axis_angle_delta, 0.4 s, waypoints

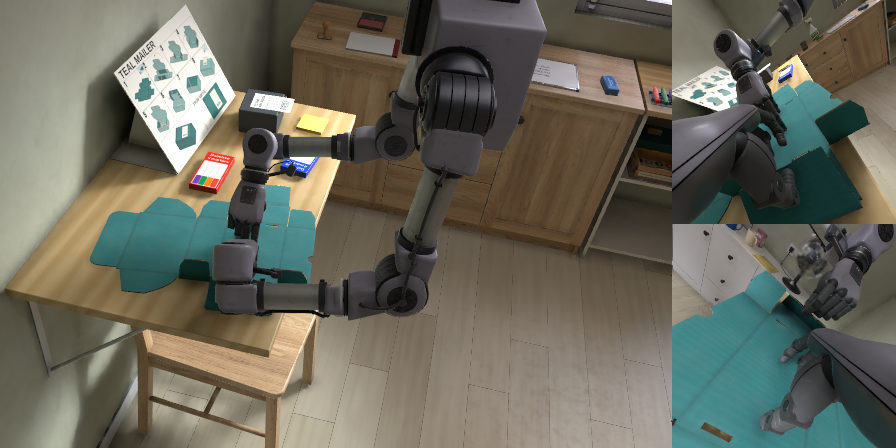R 392 -31 997, 7 1 -100, 3 100 1, 50, tips 15 2 125, 24 91 126, 5 44 73, -11 40 65, -27 38 58. L 376 127 1030, -2 -15 -99, -8 99 -15, 19, tips 15 -22 109, 23 -69 110, 5 -43 74, -11 -40 66, -27 -37 59. Base. Camera 232 1193 2133, -2 -76 -66, -99 -6 10

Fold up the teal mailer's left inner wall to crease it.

right position: -0.2 -0.1 -0.9; rotation: -0.99 -0.09 -0.14 0.5; gripper: 5.2; thumb: 0.0 -0.1 0.0; index: 0.0 0.1 0.0; middle: 0.0 0.0 0.0; ring: 0.0 0.0 0.0; little: 0.0 0.0 0.0
left position: 0.7 1.0 4.8; gripper: 1.8; index: 0.0 0.0 0.0; middle: 0.0 0.0 0.0; ring: 0.0 0.0 0.0; little: 0.0 0.0 -0.1
base: 0.0 0.0 0.0
